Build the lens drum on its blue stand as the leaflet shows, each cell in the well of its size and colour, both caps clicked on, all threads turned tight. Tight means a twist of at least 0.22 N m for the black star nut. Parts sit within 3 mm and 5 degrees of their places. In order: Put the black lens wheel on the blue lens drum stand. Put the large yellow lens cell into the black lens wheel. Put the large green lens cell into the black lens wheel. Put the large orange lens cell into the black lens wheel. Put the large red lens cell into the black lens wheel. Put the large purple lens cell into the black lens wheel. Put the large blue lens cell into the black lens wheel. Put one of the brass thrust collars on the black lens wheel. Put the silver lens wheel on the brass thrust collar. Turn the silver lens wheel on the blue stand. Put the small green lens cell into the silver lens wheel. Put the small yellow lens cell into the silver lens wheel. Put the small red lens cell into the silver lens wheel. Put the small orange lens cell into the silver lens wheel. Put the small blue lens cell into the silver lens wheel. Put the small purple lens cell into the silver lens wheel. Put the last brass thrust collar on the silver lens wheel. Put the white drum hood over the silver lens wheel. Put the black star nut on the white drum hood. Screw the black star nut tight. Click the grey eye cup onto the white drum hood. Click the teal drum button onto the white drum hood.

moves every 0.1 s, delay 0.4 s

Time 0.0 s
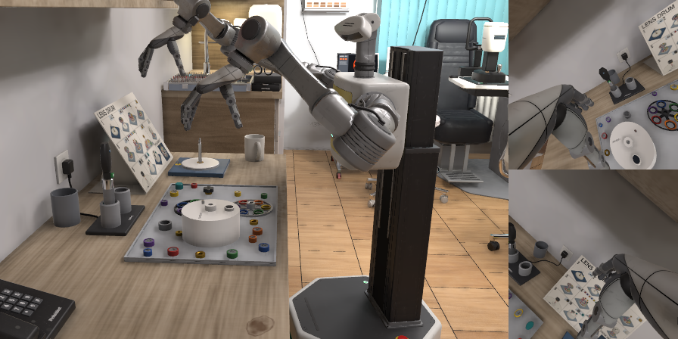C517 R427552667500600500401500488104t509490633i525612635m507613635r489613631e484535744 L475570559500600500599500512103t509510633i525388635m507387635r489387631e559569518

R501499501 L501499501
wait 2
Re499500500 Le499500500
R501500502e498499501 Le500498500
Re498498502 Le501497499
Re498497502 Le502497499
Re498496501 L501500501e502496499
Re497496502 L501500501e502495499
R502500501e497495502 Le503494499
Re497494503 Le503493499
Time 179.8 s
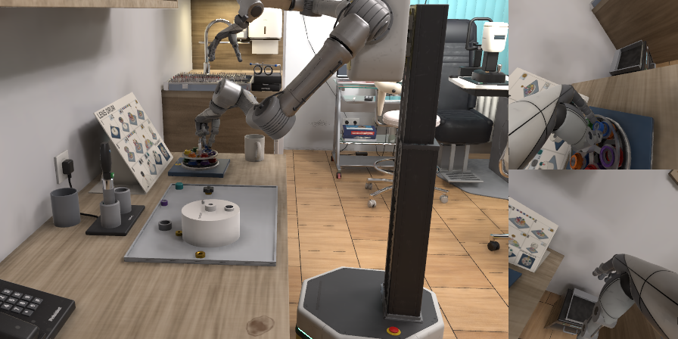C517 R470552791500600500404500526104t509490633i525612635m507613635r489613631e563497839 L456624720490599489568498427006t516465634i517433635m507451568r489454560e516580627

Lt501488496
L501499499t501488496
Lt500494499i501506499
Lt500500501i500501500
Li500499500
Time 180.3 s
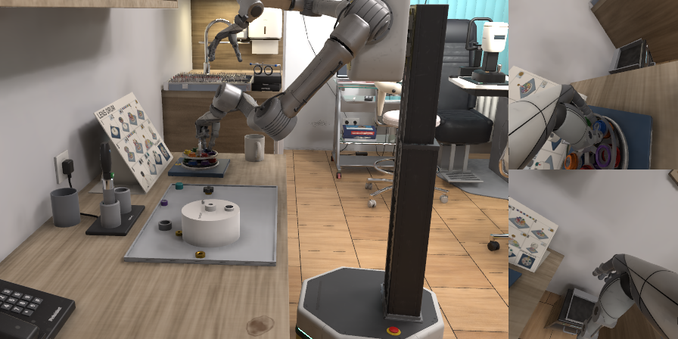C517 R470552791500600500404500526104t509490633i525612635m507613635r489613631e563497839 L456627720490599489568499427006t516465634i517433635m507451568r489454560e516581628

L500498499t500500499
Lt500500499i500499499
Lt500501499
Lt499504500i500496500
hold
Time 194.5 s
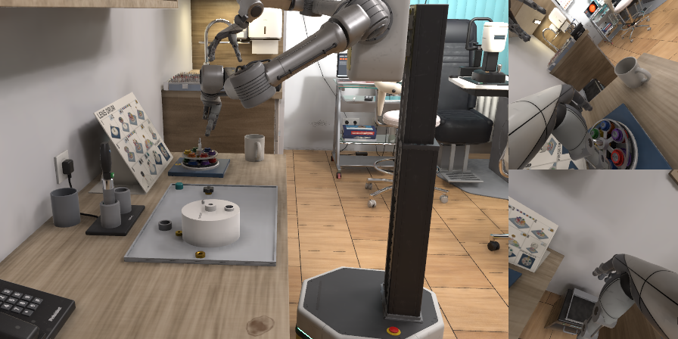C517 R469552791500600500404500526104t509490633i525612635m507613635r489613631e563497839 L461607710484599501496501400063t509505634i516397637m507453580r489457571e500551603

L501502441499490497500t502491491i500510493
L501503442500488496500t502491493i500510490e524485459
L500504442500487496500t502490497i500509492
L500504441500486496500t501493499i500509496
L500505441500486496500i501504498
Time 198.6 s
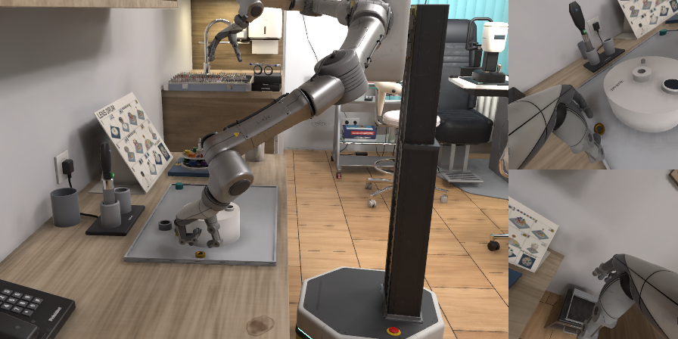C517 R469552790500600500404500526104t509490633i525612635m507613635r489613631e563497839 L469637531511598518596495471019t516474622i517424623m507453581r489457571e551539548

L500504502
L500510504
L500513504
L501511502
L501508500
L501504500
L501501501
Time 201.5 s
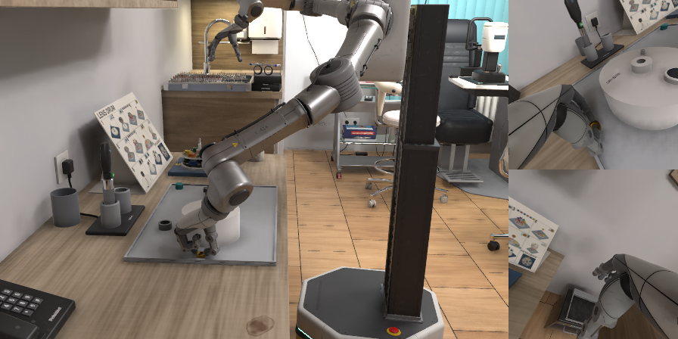C517 R469552790500600500404500526104t509490633i525612635m507613635r489613631e563497839 L469643532511598518596495471007t517466622i519433623m507453572r489456564e548545551

L500452518m500500502r500500502e510454485
L499455530501502500500i500503499e505454489
L499462541501503500500t500496499i500504499
L498473550501504500500m500500499r500500499
L498481554501504500500t501495498i501505498
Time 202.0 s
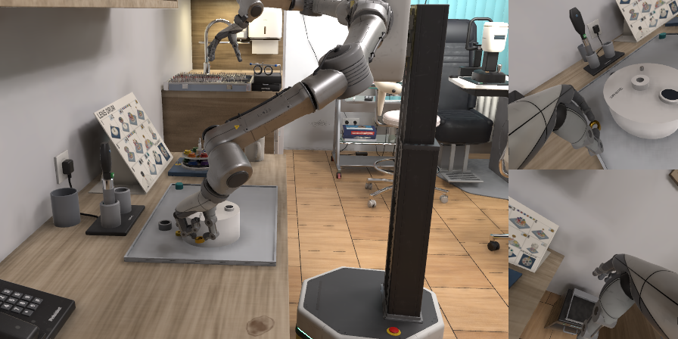C517 R469552790500600500404500526104t509490633i525612635m507613635r489613631e563497839 L469631533511598518596495471006t517465622i518432623m507452572r489455563e553534545

L498489557501505500500i501506498m500500498r500500498
L497493558501506500500
L497495558500506500500r500499499
L497496558500506500500
L498497558501507500500t500497499i500504498
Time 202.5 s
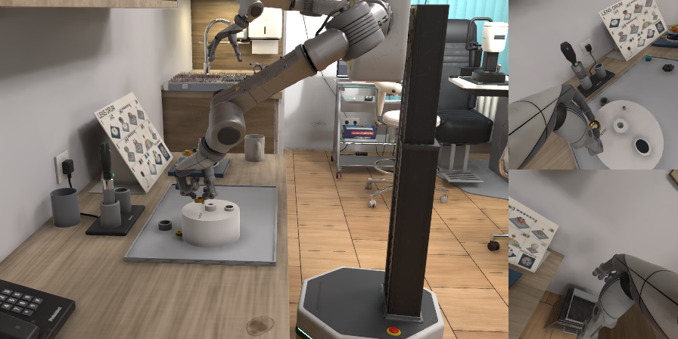C517 R469552790500600500404500526104t509490633i525612635m507613635r489613631e563497839 L467615551512598517594495467006t517465622i518433624m507452572r489455564e555513542

L498497558501508500500t500496499i501505498r500501501e484513507
L497497558501508501500i501504498m500500501e484517508
L497496558500507501500t500497500m500500502r500501502e481519510
L498497558500507500500e482524511
L497497558500508500500t500497499i500503499e479526514
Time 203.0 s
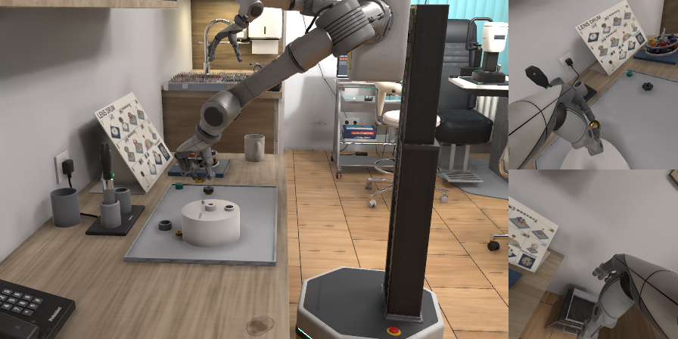C517 R469552790500600500404500526104t509490633i525612635m507613635r489613631e563497839 L464613580514598516590494458006t517465622i518433624m507452570r489454562e549513543

L497497558501508500500m500500501r500500501
L498497558501508501500
L498496558500508501500
L497496557500508501500
L497497557500508500500
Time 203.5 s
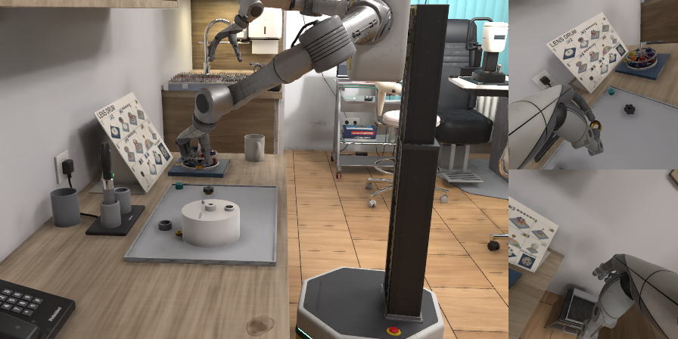C517 R469552790500600500404500526104t509490633i525612635m507613635r489613631e563497839 L460611613516598513583494445006t517465623i518433623m507452572r489455564e540523548

L498497557500508500500
L497497557500507500500
L497497557500507500500
L497496557500507501500
L498496557500506501500e472514541
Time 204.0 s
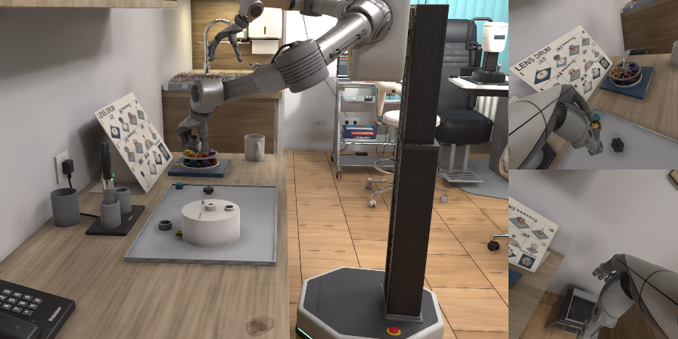C517 R469552790500600500404500526104t509490633i525612635m507613635r489613631e563497839 L457610642518598511574494433006t517465622i518433624m507452573r489455565e527536559

L498497557501506501500t500497499e473511543
L497497556501506501500t500496499i501504499
L497498556500505500500i501505498m500500499r500500499
L498499556500504500500t500495499m500500498r500499498
L498500552500503501500i501506498
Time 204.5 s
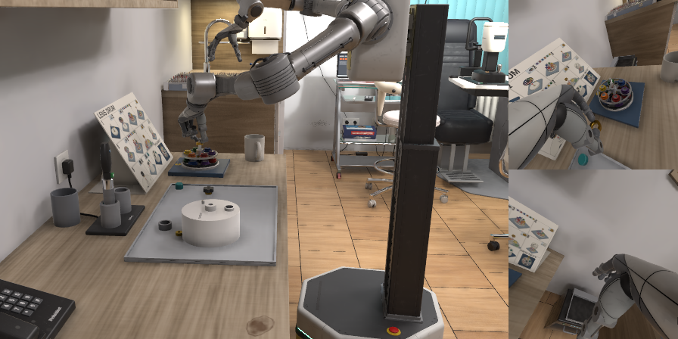C517 R469552791500600500404500526104t509490633i525612635m507613635r489613631e563497839 L454609671519598508565494425006t517465622i518433624m507452573r489455565e512545577

L498502546m500500498r500499498
L499506534500501501500
L500509522
L500506510
Li500504498
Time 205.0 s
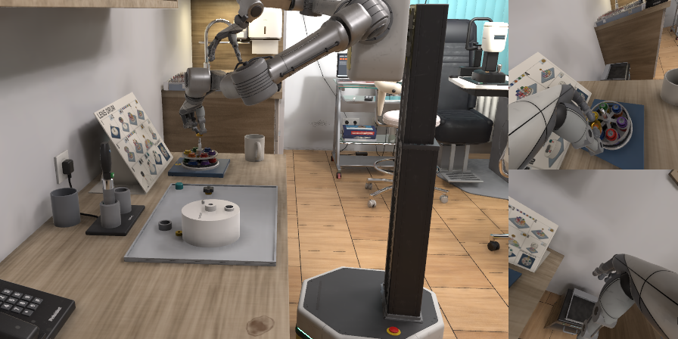C517 R469552791500600500404500526104t509490633i525612635m507613635r489613631e563497839 L451609698520598507559494419006t517465622i518433624m507452572r489455564e500550600

Lt500496499i500503499m500500501r500501501
L501499498m500500502r500501502
hold
Lm500500502r500500502
L501499498
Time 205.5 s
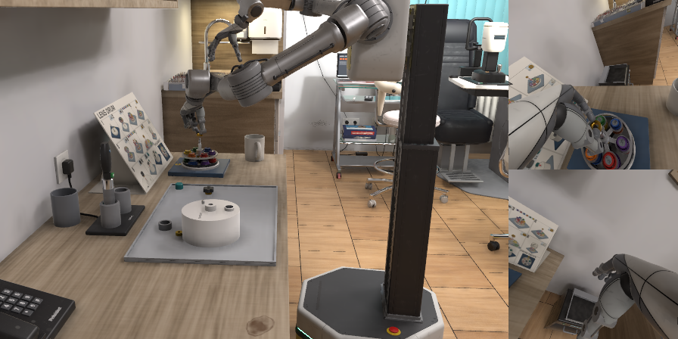C517 R470552791500600500404500526104t509490633i525612635m507613635r489613631e563497839 L450612711519598506558494419006t517465623i518433624m507452570r489454562e498552610

hold
L501499498
hold
hold
hold
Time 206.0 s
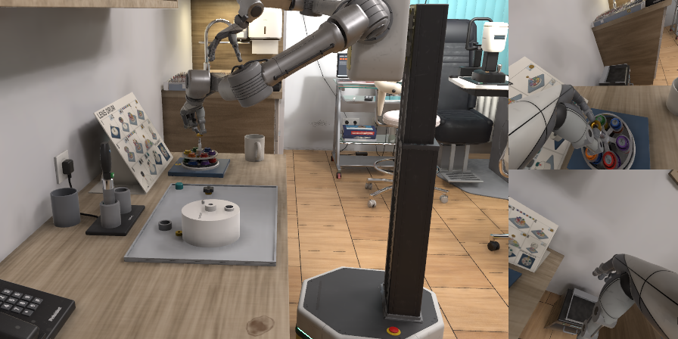C517 R470552791500600500404500526104t509490633i525612635m507613635r489613631e563497839 L450612711519598506558494419006t517465623i518433624m507452573r489455565e498553610

L499500498508500500500
L498501498515500500500
L499504497513500500500
L500507497
L501509499
L501509500
L501510500
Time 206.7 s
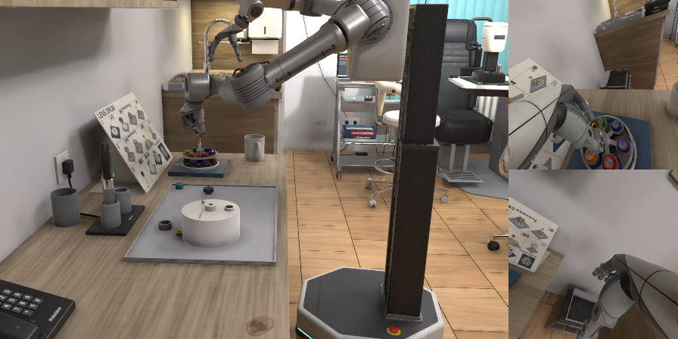C517 R470552791500600500404500526104t509490633i525612635m507613635r489613631e563497839 L449612711519597516558502418006t517465623i518433624m507452573r489455565e501555607

L501513499
L501515499
L501516499500499501500
L502515499
L501512500500500500500t500497499i500502499
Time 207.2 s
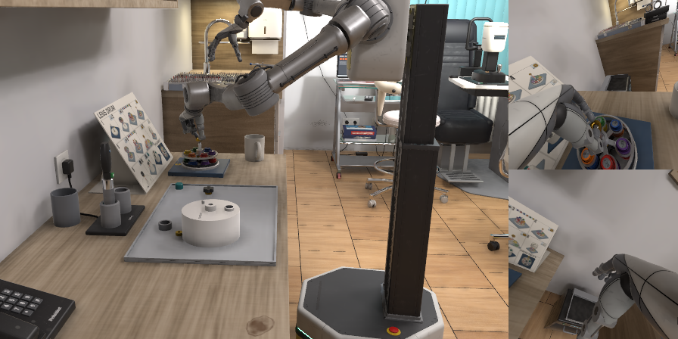C517 R470552791500600500404500526104t509490633i525612635m507613635r489613631e563497839 L449617711519596521558506418006t517465623i518433624m507452573r489455565e503558606

Lt500499500i500501500
Lt500501500i500499500
hold
Lt500501500i500498500
Lt500502500i500498500
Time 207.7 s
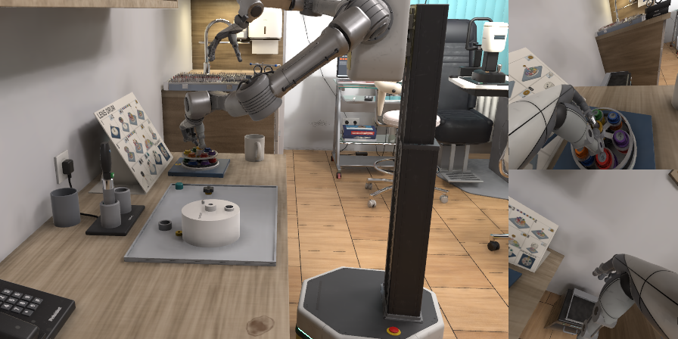C517 R469552791500600500404500526104t509490633i525612635m507613635r489613631e563497839 L449625711518596521558506419006t517465623i518434624m507452573r489455565e504562608

Lt499504500i499496500
Lt499506500i499493500m500500502r500501502
Li499495500m500501504r500501504
Lt500502499m500501505r500501505
L501498499m500500504
L501491499m500500503
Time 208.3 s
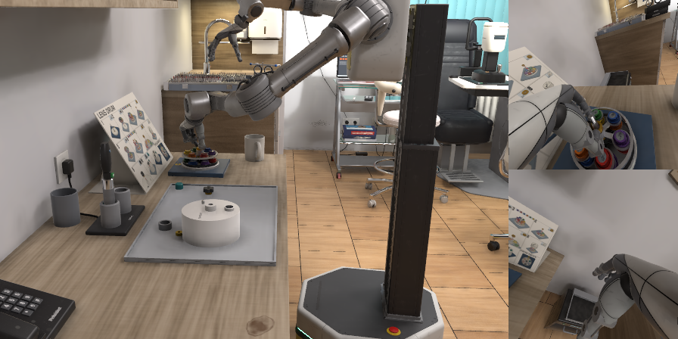C517 R470552791500600500404500526104t509490633i525612635m507613635r489613631e563497839 L449625711518596521558506419010t517468623i518431624m507452573r489455565e504562608

L501480499i500500499r500500501
L501468499e491485494
L501462499e490481493
L501472499
L501487499
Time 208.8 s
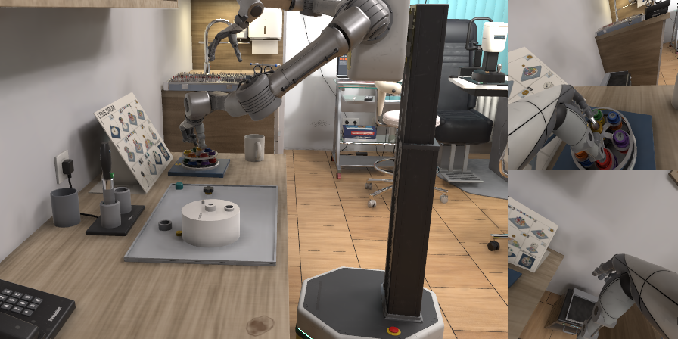C517 R470552791500600500404500526104t509490633i525612635m507613635r489613631e563497839 L449625711519596521558506419016t516472622i517426624m507453579r489456570e504561608

hold
hold
hold
Lt499502503i500496504m500500504
Lt497511510i501485511m499496522
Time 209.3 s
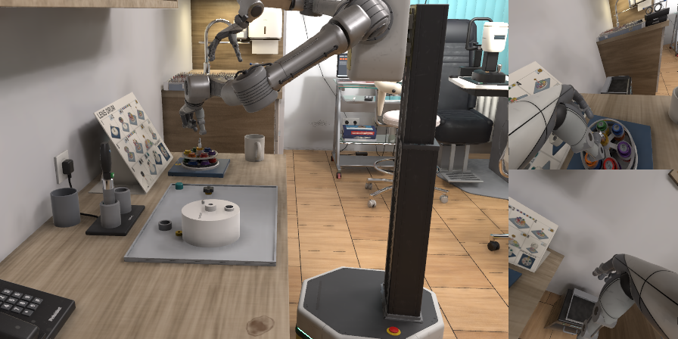C517 R470552791500600500404500526104t509490633i525612635m507613635r489613631e563497839 L449611711518596520558506419016t516472622i517426623m507453580r489456571e501555605

Lt495525512i503472512m498479543
Lt494532507i507473507m499448547
Lt496524501i506480500m501446529
Li505491498m502460510
Lt499506499m501480501
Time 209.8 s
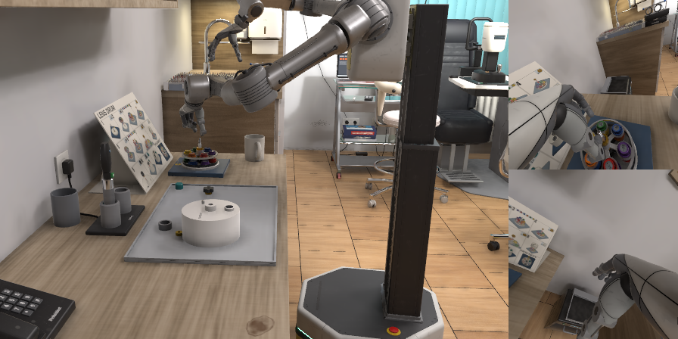C517 R470552791500600500404500526104t509490633i525612635m507613635r489613631e563497839 L449611711518596521558506419030t514479630i518414632m506452596r489456571e501555605

hold
hold
L501488497t501496501i500504501m500502500
L502478493t501492501i500507501m500506500
L503476482t502490501i500510501m500509500
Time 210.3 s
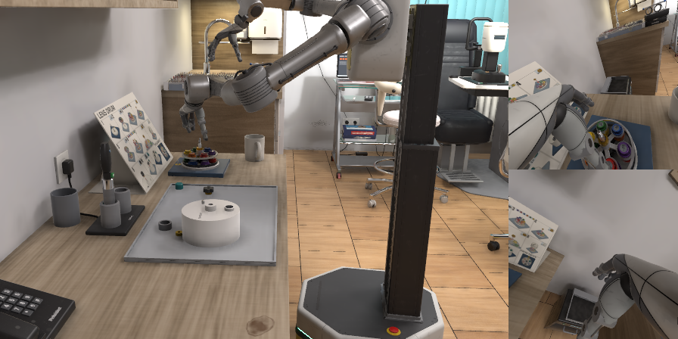C517 R470552791500600500404500526104t509490633i525612635m507613635r489613631e563497839 L449611711518596521558506419102t509508633i525389635m507391635r489456571e501555605

L505483469t502490500i500510500m500510500
L505489455499501501500t502490500i500510500m500510500
L507495447499502501500t502490500i500510500m500510500
L507499443498502501500t502490500i500510500m500511500
L508502442498502501500t502490500i500510500m500511500
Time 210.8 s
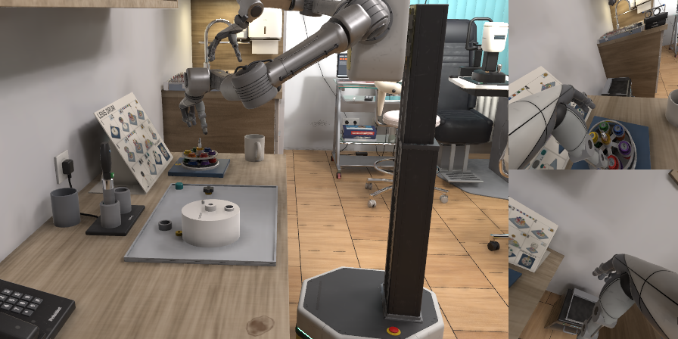C517 R470552791500600500404500526104t509490633i525612635m507613635r489613631e563497839 L450604706518596520558506419088t510501634i525398636m506396635r489456571e501552601

L508503442498503502500t502490500i500510500m500511500
L508504442497503502500t502491500m500511500
L507504442497503502500t500497500i500505500m500505500
L507504442497503502500t500498500i500504500m500504500e519475469
L508503442497503502500t500501500i500502500m501500500
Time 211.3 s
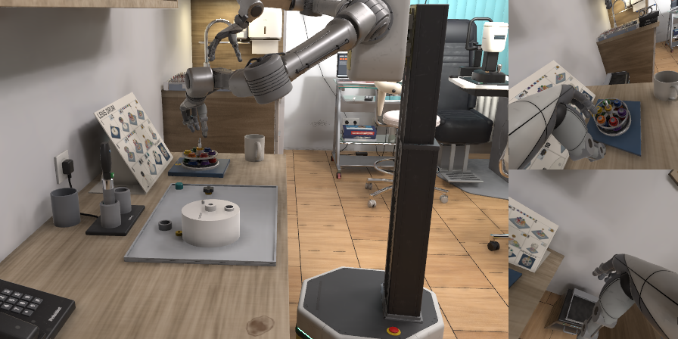C517 R470552791500600500404500526104t509490633i525612635m507613635r489613631e563497839 L454603679516597517555506417055t513485634i525414636m506413635r489456571e510545580

L508503443497503503500t500496499i500503499m500503499r500500499
L508503443497503503500t500499500i500501500m500501500r500501500
L508504443497503503500i500501500
L508504444497503502500t500496500i500502500m500502500r500500499
L507503444497503502500t500499500i500499500m500500501r500500501
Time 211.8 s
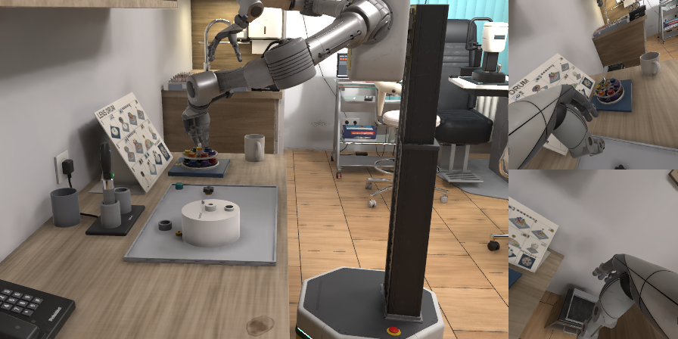C517 R469552791500600500404500526104t509490633i525612635m507613635r489613631e563497839 L459605650512599512551504414041t514479634i525422636m507421635r489456571e522534562

L507503443497503502500t500499500i500499500m500499500r500500501
L507503443497503503500m500499500
L508504443497503503500
L508504444497503502500
L508503444498503502500e513488493
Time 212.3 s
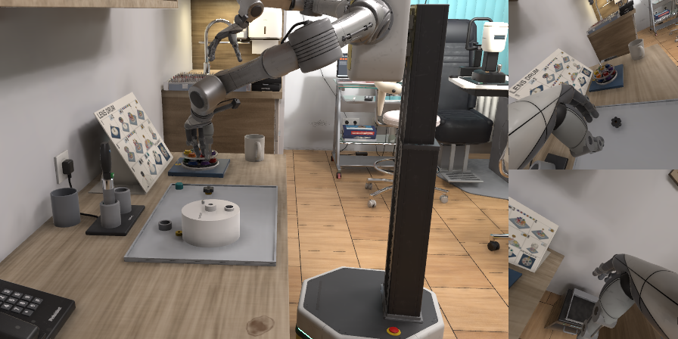C517 R470552790500600500404500526104t509490633i525612635m507613635r489613631e563497839 L463607623507599507546503411036t514476634i525424635m507423635r489457570e535522551

L508503443498502502500e512490494
L507504443498502502500
L508505444498502502500
L507506448498502501500
L506509454
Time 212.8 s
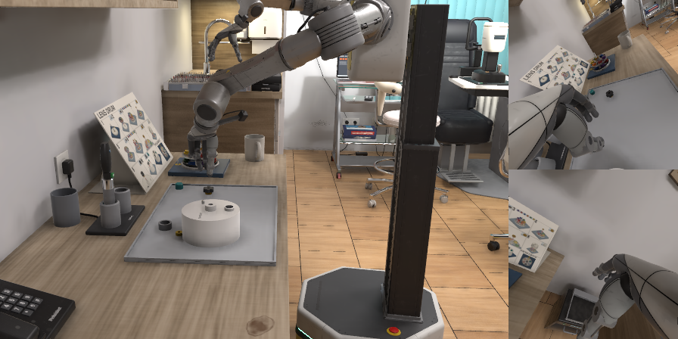C517 R470552790500600500404500526104t509490633i525612635m507613635r489613631e563497839 L468609591502600503541502409037t514476634i525422636m507422635r489457571e546515545

L505511466
L504512478499500500500
L502508490
hold
L501498500
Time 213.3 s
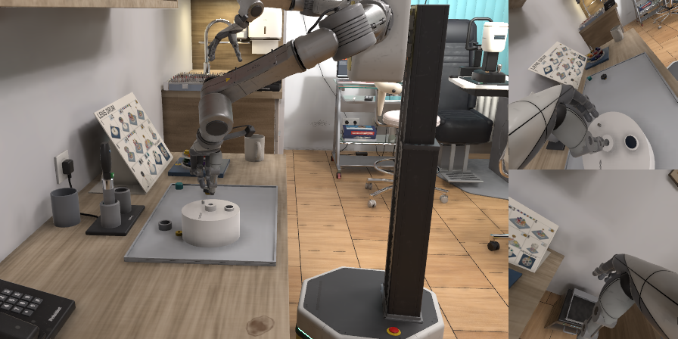C517 R470552790500600500404500526104t509490633i525612635m507613635r489613631e563497839 L472613565500600501539501408037t514476634i525422636m507422635r489457571e551515543

hold
hold
hold
L501499502
hold
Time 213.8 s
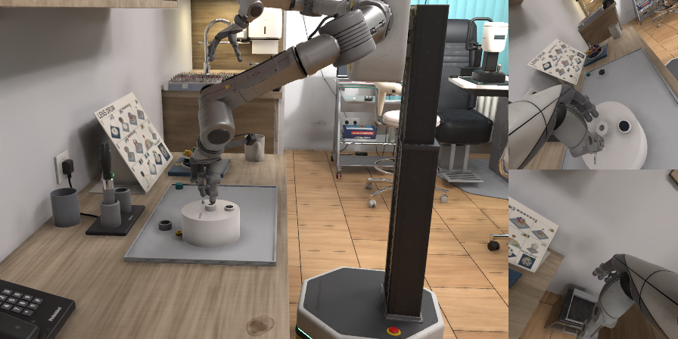C517 R469552790500600500404500526104t509490633i525612635m507613635r489613631e563497839 L473616560500600500539500408037t514476634i525422636m507422635r489457571e552518543

L501498502
hold
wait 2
L502501503
L502504505
L502507505
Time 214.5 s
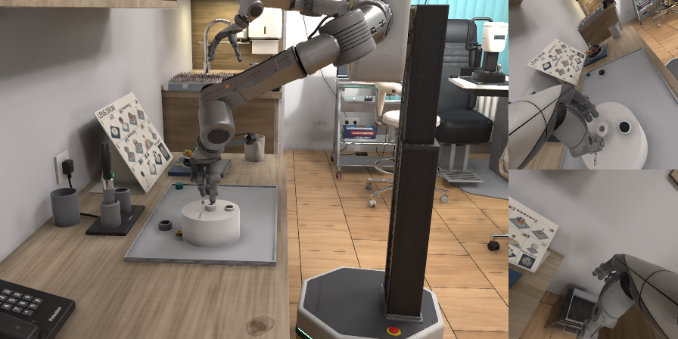C517 R469552790500600500404500526104t509490633i525612635m507613635r489613631e563497839 L472616561500600500539500408037t514476634i525422636m507422635r489457571e552518543

L501509502
L501511501
L501511500t500499500i500502500m500502500
L501508500t501495500i500505500m500505500
L502504501i500505500m500505500
L502501501t501496500i500505500m500505500
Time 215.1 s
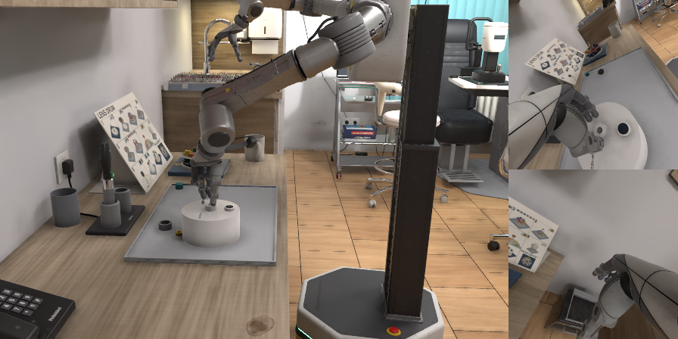C517 R469552790500600500404500526104t509490633i525612635m507613635r489613631e563497839 L473619562500600500539500408037t514476634i525422636m507422635r489457571e551520543

Lt501497500i500505500m500505500
Lt500501500i500505500m500505500
Lt500502500i500506500m500505500
Lt500494499i500503499m500503499
L501499500t502480495i499509497m500508496r500500497
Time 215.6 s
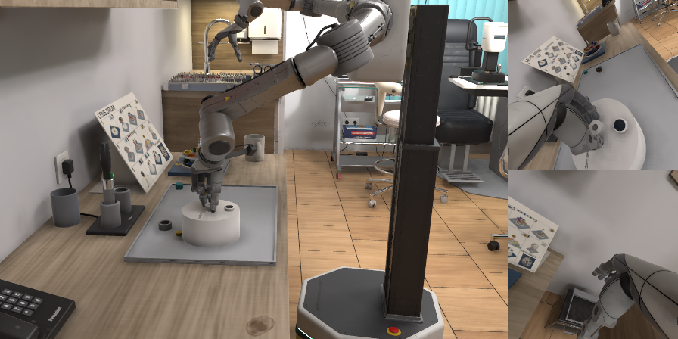C517 R469552790500600500404500526104t509490633i525612635m507613635r489613631e563497839 L473623562500600500539500408028t515472634i525428636m507428635r489457571e551523544

Lt503468489i498513494m499513493
Lt503467488i497516494m499515493r500500497
Lt503467487i497516494m499516493r500500497
Lt503468488r500500497
L501497501t503468488r500500497
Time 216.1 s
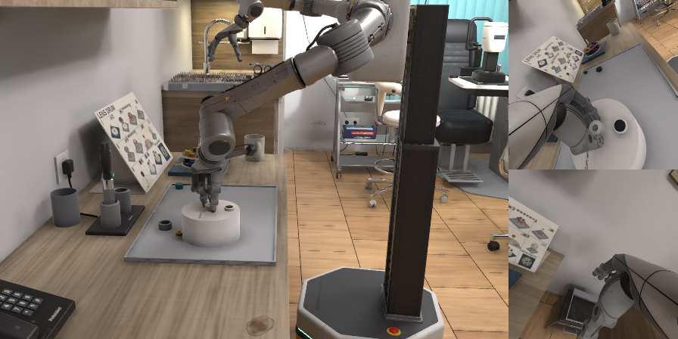C517 R469552790500600500404500526104t509490633i525612635m507613635r489613631e563497839 L473623562500600500539500408022t515471634i526433635m507432635r489457571e551523544

L501489503t503468488i497517494r500499497
L500481507t503468487r500499497e498484499
L499475519t503468487m500515493r500499497
L498474533t503468487
L497478545t503468488r500499498
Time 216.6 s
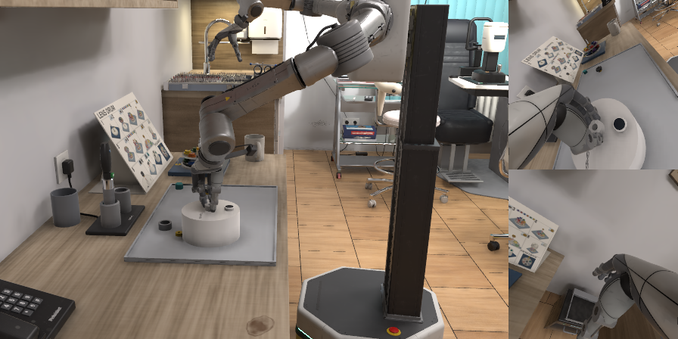C517 R469552790500600500404500526104t509490633i525612635m507613635r489613631e563497839 L473623562500600500539500408020t515469634i526433635m506433635r489457566e551523544

L495481552t502468488
L495485556501501500500t502468488r500498499
L495486557t502468488
L496487557501502501500t502468488
L496487557t502468488e481505509
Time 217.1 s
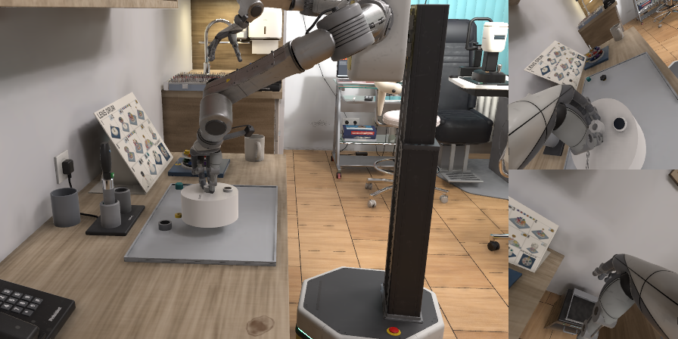C517 R470552790500600500404500526104t509490633i525612635m507613635r489613631e563497839 L471613574500600500539500408020t515469634i526433635m507433635r489455561e550514543

L495487557t502468488
L495486557500501500500t502468488
L495487557501502500500t502468488
L495486556t502468487
L496486556t502468487
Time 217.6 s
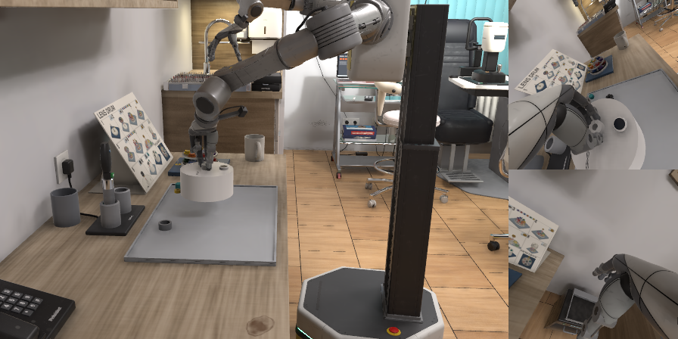C517 R469552790500600500404500526104t509490633i525612635m507613635r489613631e563497839 L467607600500600500537500407020t515469634i526433635m507433635r489453560e544515546

L496485556500501500500t502468487
L496486556500502500500t502468488
L495486556t502468488
L495487556501502501500t502468488
L495488556t502468487
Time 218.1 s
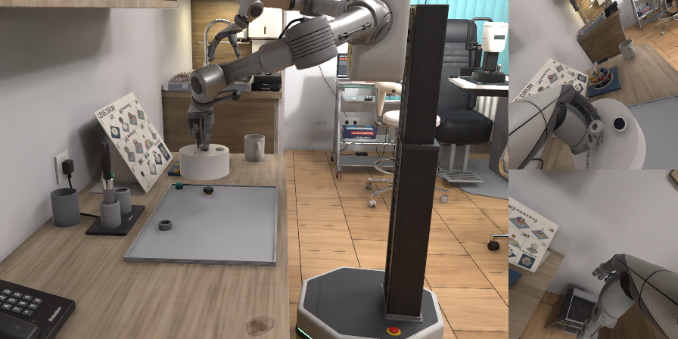C517 R469552790500600500404500526104t509490633i525612635m507613635r489613631e563497839 L462600632500600500535500406020t515469634i526433635m507433635r489453560e532522552

L496489556t502468487e469514537
L496489556500501500500t501468487e469512540
L495489556t501468488
L495491556500501501500t501468488
L495491556501501501500t501468488
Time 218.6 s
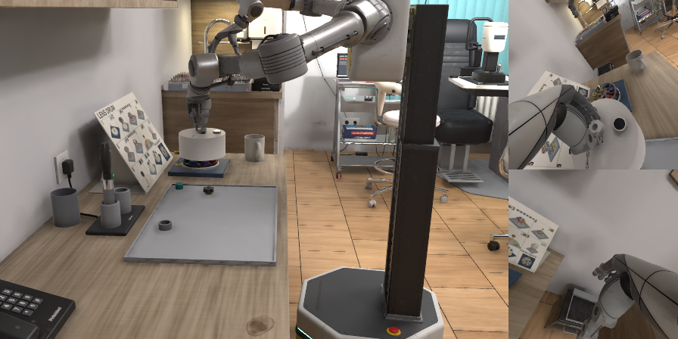C517 R469552791500600500404500526104t509490633i525612635m507613635r489613631e563497839 L458594660500600500532500405020t515469634i526433635m507433635r489453560e517532566

L495493556501501501500t501468487
L496496552t501468487
L496498546500501501500t501468487
L497503534t501468488
L498507522t501468488
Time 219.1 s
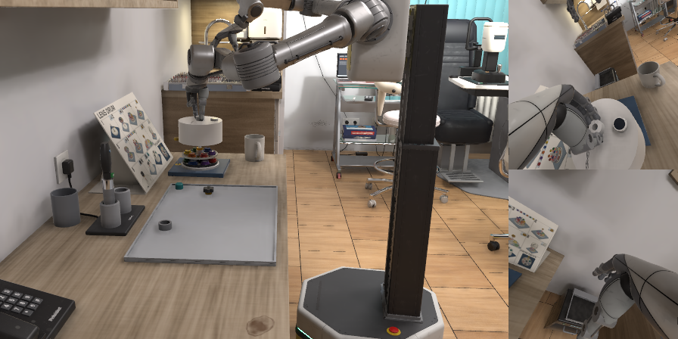C517 R469552791500600500404500526104t509490633i525612635m507613635r489613631e563497839 L453590690501600500531500405020t515469634i526433635m507433635r489453560e501538587

L500506510t501468488
Lt501468487
Lt501468487
Lt501468487
Lt501468488
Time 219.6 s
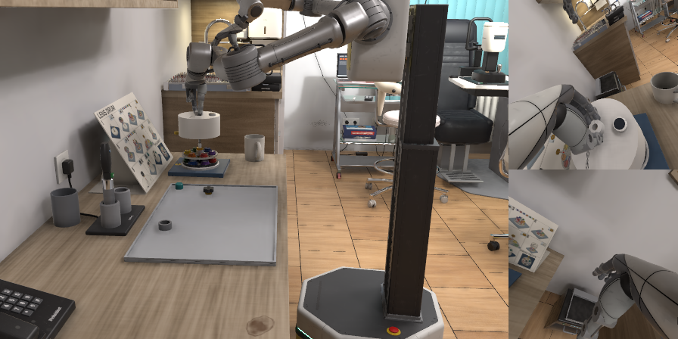C517 R469552791500600500404500526104t509490633i525612635m507613635r489613631e563497839 L450591711500600499530499405020t515469634i526433635m507433635r489453560e494541606

Lt501468488
L501499498t501468488
L501499497t500468487
Lt500468487
Lt500468487
Lt500468488m499515494
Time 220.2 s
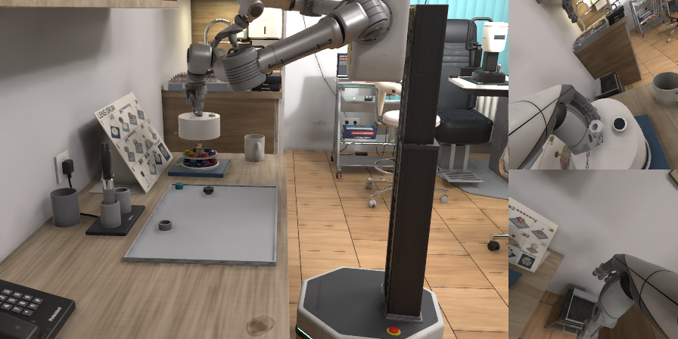C517 R470552791500600500404500526104t509490633i525612635m507613635r489613631e563497839 L450592712500600500530500405020t515469634i526433635m507433635r489453560e494542607

Lt500468488
Lt500468487
L500499498501502498500t500468487m500515493
L500503498t500468487
L500510498t500468487
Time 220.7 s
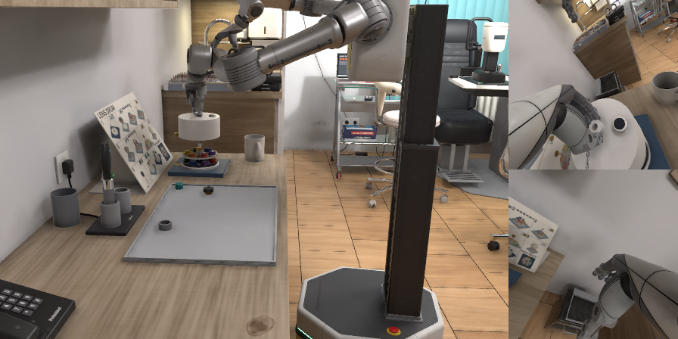C517 R470552791500600500404500526104t509490633i525612635m507613635r489613631e563497839 L450592711500600500530500405020t515469634i526433635m506433635r489453560e494542607

L501518499t500468487
L501524499t500468488
L501526499500500500500t499468488
L502527499t499468487
L501522499t499468487
